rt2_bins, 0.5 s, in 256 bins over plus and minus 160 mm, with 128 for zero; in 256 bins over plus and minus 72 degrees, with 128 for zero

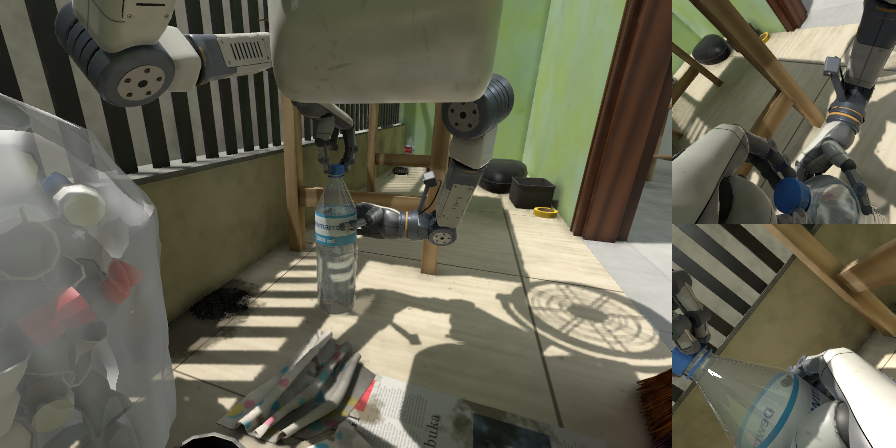R 155 -219 209, 68 74 0, 74 -68 1, 76, tips 15 2 125, 21 92 126, 4 93 125, -13 92 122, -28 93 108. L 155 -220 322, 0 2 -100, 48 88 2, 24, tips 16 -27 124, 23 -67 125, 6 -66 124, -10 -40 58, -22 -41 53. Camera -92 381 427, 36 -87 -33, -93 -38 -1

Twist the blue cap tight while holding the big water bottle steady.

0 128 128 128 128 128 128 93 128 128 128 128 128 128 128 128 128 128 128 128 128 128 128 128 128 129 128 128 76 230 127 127 127 128 128 128 128 128 128 128 126 127 128 127 127
